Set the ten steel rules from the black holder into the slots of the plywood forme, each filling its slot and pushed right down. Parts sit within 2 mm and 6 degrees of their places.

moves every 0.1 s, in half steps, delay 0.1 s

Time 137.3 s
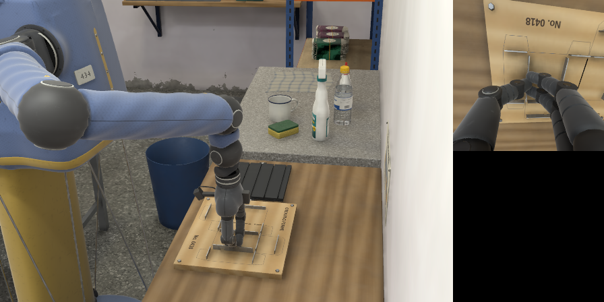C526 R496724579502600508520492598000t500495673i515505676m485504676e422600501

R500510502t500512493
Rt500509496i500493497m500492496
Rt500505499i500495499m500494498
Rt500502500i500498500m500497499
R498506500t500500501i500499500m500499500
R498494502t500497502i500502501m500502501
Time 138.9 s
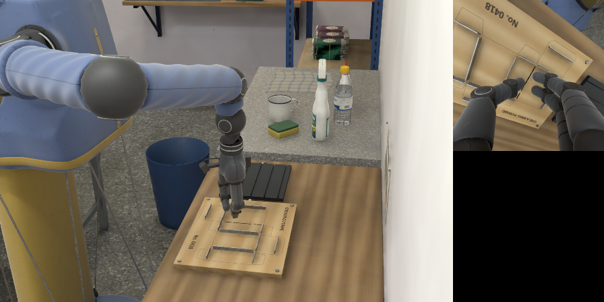C526 R498717612498600507473493596013t500482676i515517678m485517678e449594519

R501498622502454500500e582498582
R501498622500452500500e583500590
R503498622500452500500e579498596
R503498620500452500500e574498601
R501498620502452500500e566498601
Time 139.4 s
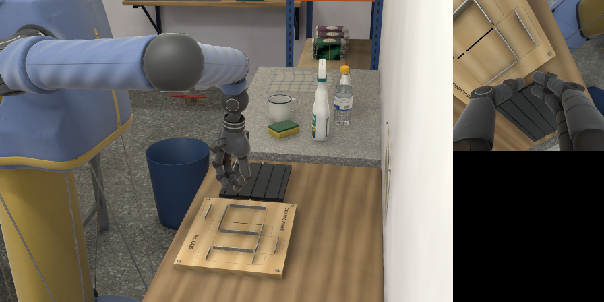C526 R498717646495600506434492574013t500482676i515517678m485517678e474592545

R501498622502452500500
R501498620500454500500
R501504618500454500500
R502510610502456500500e542504607
R502512582502468498500
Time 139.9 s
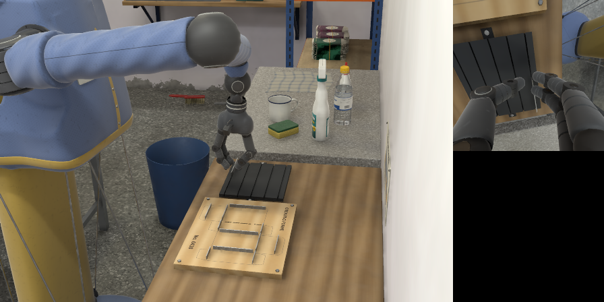C526 R499718678492600503408492537013t500482676i515517678m485517678e491591577

R500510548500482498500
R497506520502492500500
R498500506502498500500
hold
hold
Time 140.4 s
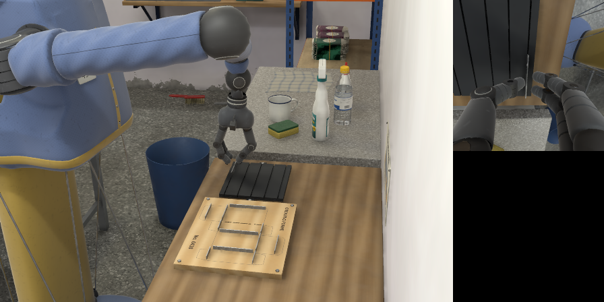C526 R499720690492600502403491521013t500482676i515517678m485517678e496592590

hold
hold
R498498500
hold
hold
hold
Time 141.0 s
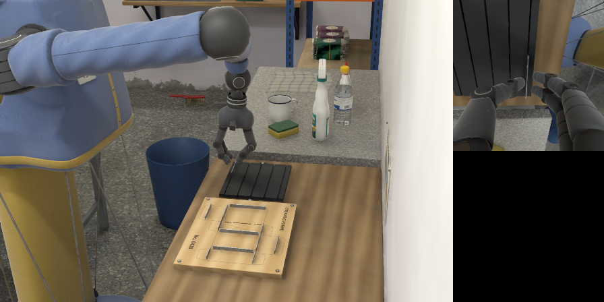C526 R499720690492600502403492521013t500482676i515517678m485517678e496592589

R498512502
R500526502
R500530502
R500524502
R498512502
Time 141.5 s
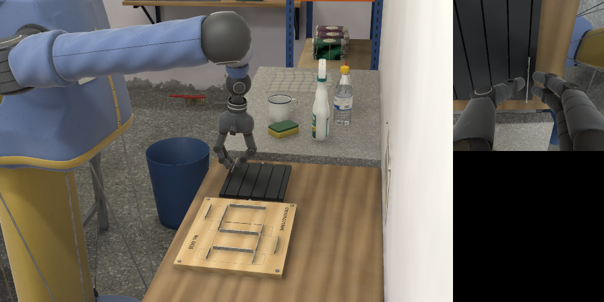C526 R499725690492600502403491521013t500482676i515517678m485517678e496595590

R498502502
hold
Rt500503501i500496500m500496500
Rt500504501i500495500m500495500
R498502502m500495500
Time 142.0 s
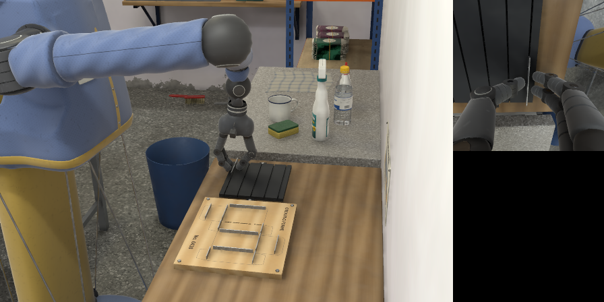C526 R499726690492600502403492521012t500482676i515517678m485516678e497596590

Rt500505500i500495500m500495500
Rt500505500i500495500m500495500
Rt500505500i500495500m500495500
R498500502t500503499i500497499m500497499
R498494502t500513493i500490495m500490495
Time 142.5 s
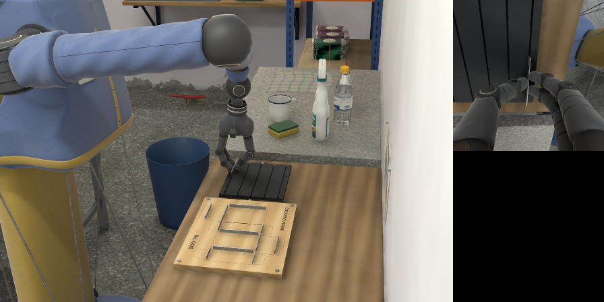C526 R500726690492600502403492521000t500488677i515510678m485510679e497596590

R498484502t500522487i500483491m500483490
R504472502t500525486i500481491m500481490
R508464501i500481491m500481491
R514468499
R520478497e496484496
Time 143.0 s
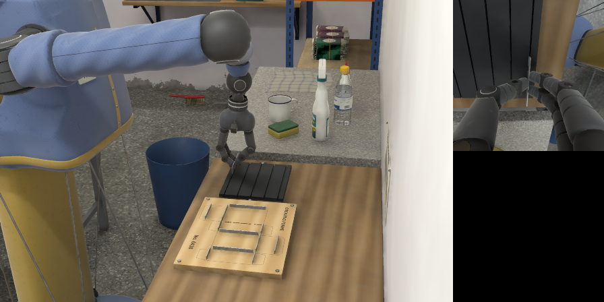C526 R500721690492600502403492521000t500490675i515508677m485508677e496593589

R514488499e498490498
Re498494500
hold
hold
R499486486500492498500
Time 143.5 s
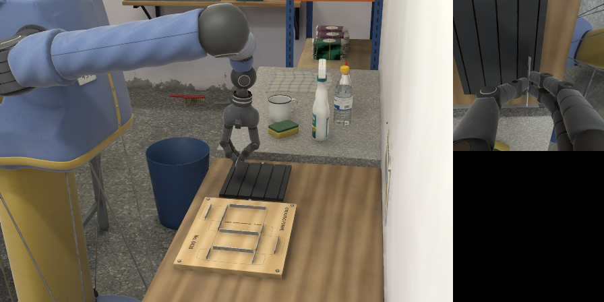C526 R503719689492600502403492521000t500490675i515508677m485508677e495590589

R499478466500480500500
R499482436500464500500
R499492408500448500500
R498498394500440500500
R500498392498438500500e463466433
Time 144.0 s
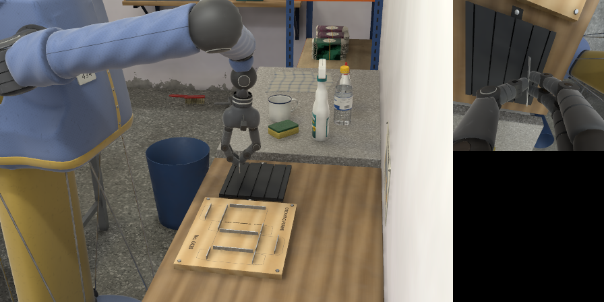C526 R503716675492600500400492495000t500490675i515508677m485508677e490584579

R498498390498438500500e459462435
R498498392498438500500
R500498392498436500500
R500498390498436500500
R500498390498436500500e449474434
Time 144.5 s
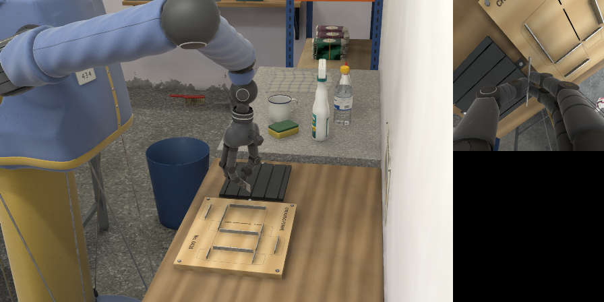C526 R503716645493600496421492439000t500490675i515508677m485508677e478575560

R498498392498438500500e447474438
R500500394498440500500e447480440
R499506402498442500500e450488442
R499512428498456498500
R499516458498474498500
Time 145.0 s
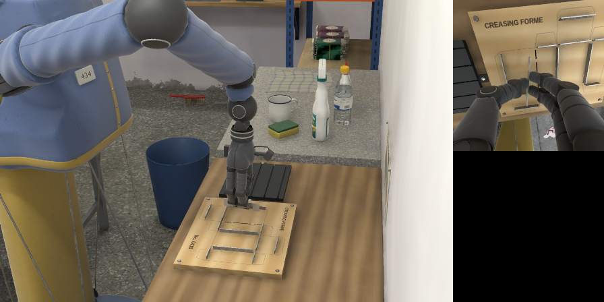C526 R503717614496600493467492406000t500490675i515508677m485508677e464569542

R499514482498488500500
R500508498
R498502504
hold
hold
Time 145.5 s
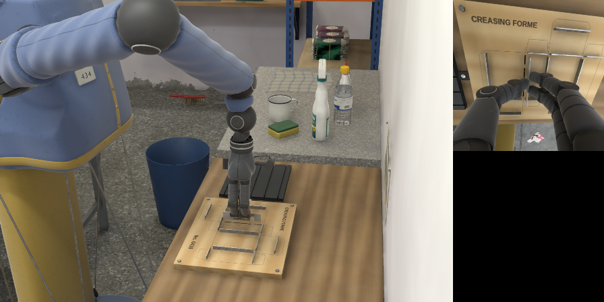C526 R503720608498600492479491403000t500490675i515508677m485508677e462571539

hold
R503504510
R503510514
R503510512
R500508506
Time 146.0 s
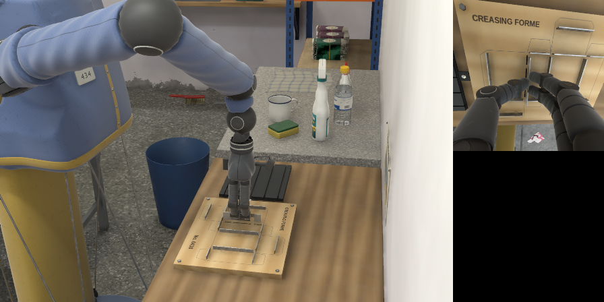C526 R504722609498600492479491403000t500490675i515508677m485508677e463572540

R498506502
R498504502
R498504502
R498504502
R500504502
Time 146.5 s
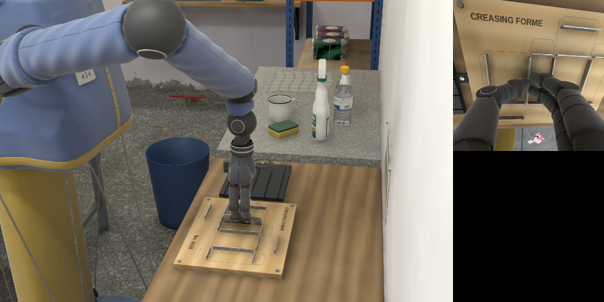C526 R504724610498600492479491403000t500490675i515508677m485508677e464574540

R500506502
hold
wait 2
Rt500512495i500490496m500490496
R498500502t500501500i500499500m500499500
R498498502t500499500i500501500m500501500
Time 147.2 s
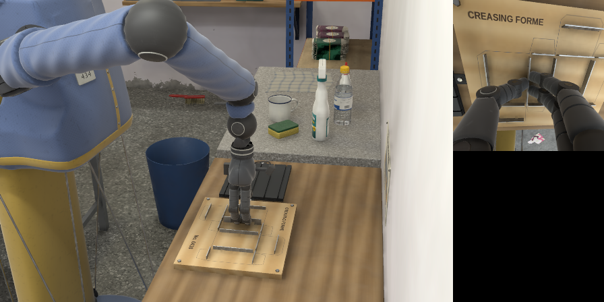C526 R504725610498600492479491403000t500490676i515509677m485509677e465575540

R498492502t500497500i500503500m500503500
R498480502t500497499i500503499m500503499
R496468504502500500500t500504499i500497499m500497499
R496474504t500514494i500489496m500488496e487484493
Rt500523489i500481492m500481492
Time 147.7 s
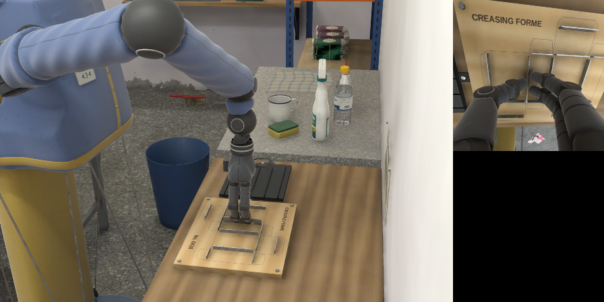C526 R504722610498600492479492403002t500487676i515511677m485511677e463572539

Rt500498502i500500501m500500501
R500502504t500499501i500501501m500500501
R498502502t500509496i500493497m500493497
R498504502t500520489i500484492m500484492
R498508502t500515492i500487494m500487494
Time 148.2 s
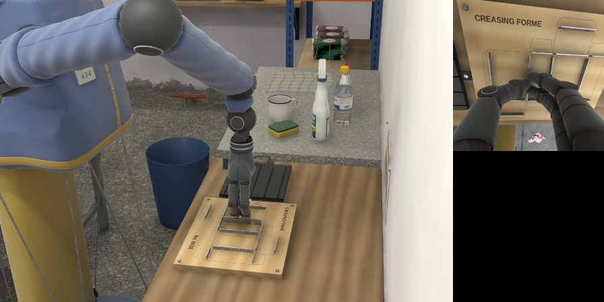C526 R503721610498600493479492403000t500494674i515506676m485506677e463571540

R498512502t500508496i500493497m500492497
R500516502t500502499i500498499m500498499
R498518502t500510495i500491496m500491496
R498512502t500515492i500488494m500487494
R498508502t500511495i500490496m500490496
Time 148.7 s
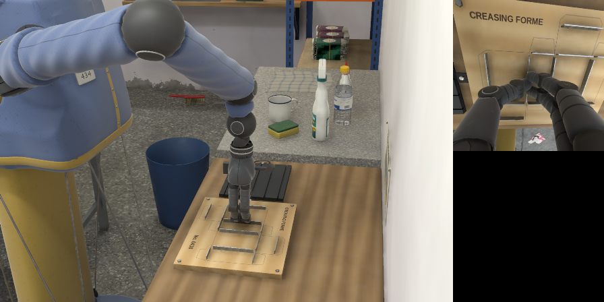C526 R504724610498600493479492403000t500495673i515505676m485505676e464574540

Rt500507497i500493497m500493497
Rt500503499i500496499m500496499
R498506502t500500501i500499500m500498500
R498488502t500482508i500518507m500518507
R498464500t500443511i500553509m500556509
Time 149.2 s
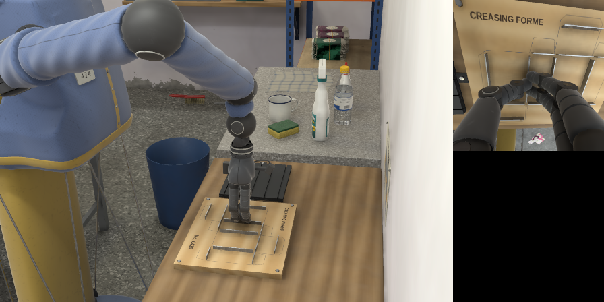C526 R504724610498600493479492403000t500495674i515506677m485506677e464574540

R500438494t500424504i500580501m500567505
R501420484504500498500t500435496m500566495e452450475
R505416464508500497500t500461492i500540492m500541492
R510420449510500497500
R509432457508500499500t500492497m500508497
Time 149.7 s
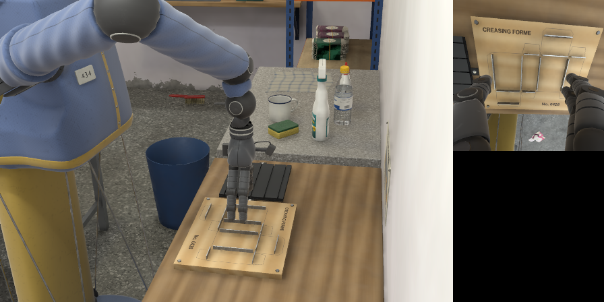C526 R505706604500600496479496402151t500412678i515587679m485586680e453563534

R506446475506500500500
R503470492t500499499
hold
R500498504
hold
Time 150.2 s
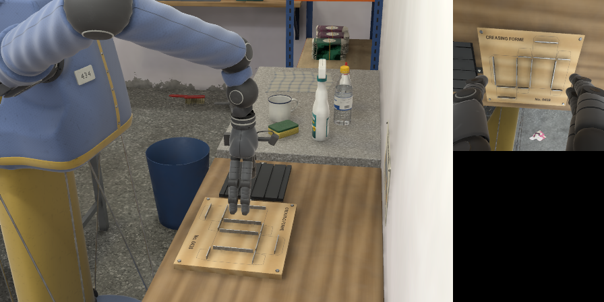C526 R506697599500600500479500402152t500409677i515590678m485590678e442559527

hold
hold
hold
hold
hold
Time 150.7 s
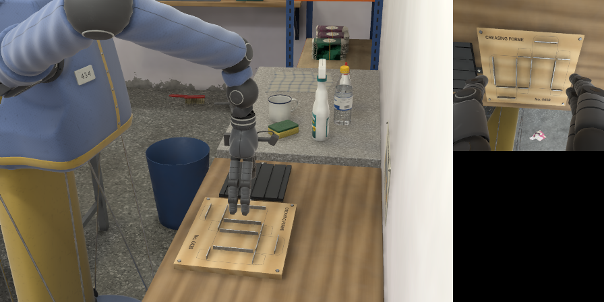C526 R506697598500600500479500402152t500409677i515590678m485590678e442559527

hold
hold
hold
hold
hold
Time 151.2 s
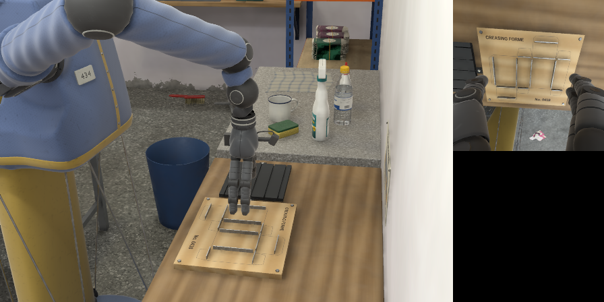C526 R506697598500600500479500402152t500409677i515590678m485590678e442559527

done
